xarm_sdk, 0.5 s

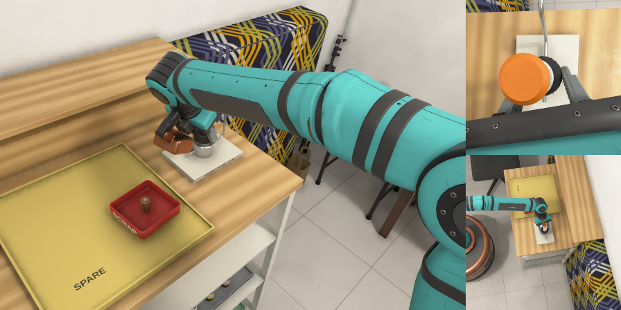R 691 -314 880, -3 -48 -88, -100 4 2, 54. Camera 311 295 1438, 33 -68 -65, -86 -50 10
arm.set_servo_cartesian([691.0, -314.0, 880.0, 179.0, -28.8, -91.6])
arm.set_gripper_position(417)

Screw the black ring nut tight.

arm.set_servo_cartesian([697.1, -321.4, 879.3, 179.9, -29.1, -153.7])
arm.set_gripper_position(339)
